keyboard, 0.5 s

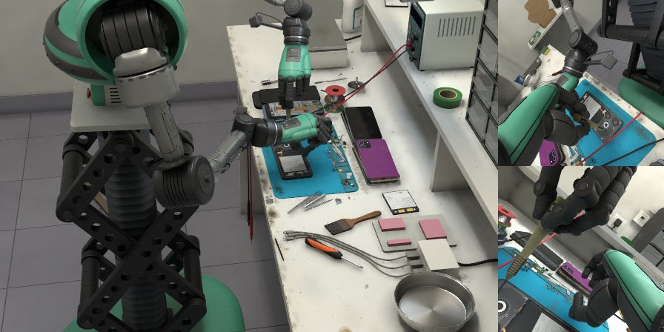R 161 1073 1592, 59 79 19, 75 -62 25, 15, tips 17 26 106, 17 68 108, 7 44 74, -10 40 66, -21 39 59. L 83 1001 1672, 3 100 -3, 16 2 99, 5, tips 15 -37 124, 24 -56 126, 6 -58 125, -10 -43 57, -22 -42 51. Base. Camera 1888, -1 58 81, 100 1 0

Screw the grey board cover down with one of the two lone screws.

L> d2 f2 s1 i1 e51 j1 x5 thumb 0 -4 -1 index -1 2 -1 middle 0 3 -1 ring 0 -1 -1
